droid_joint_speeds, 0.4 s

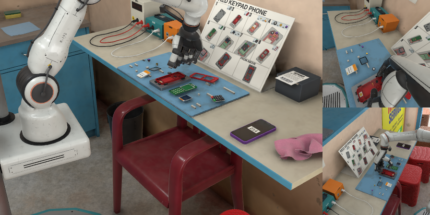R joints -1 27 85 -2 81 -70, 602 98 59, -46 -9 -88, 61 69 -39, 28, tips 23 32 155, 23 102 157, 8 62 106, -14 57 94, -30 55 85. Torso joints 449. Base. Camera -131 -1332 791, 37 79 -49, 90 -44 -2

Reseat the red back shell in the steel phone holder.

[0.10, 0.26, -0.30, 0.03, 0.57, -0.91, 0.79, 0.000, 0.000, 0.000, 0.000, 0.000, 0.000, 0.000, 0.000, 0.000, 0.000, 0.000, 0.000, 0.000, 0.000, 0.000, 0.000, 0.000, 0.000, 0.000]
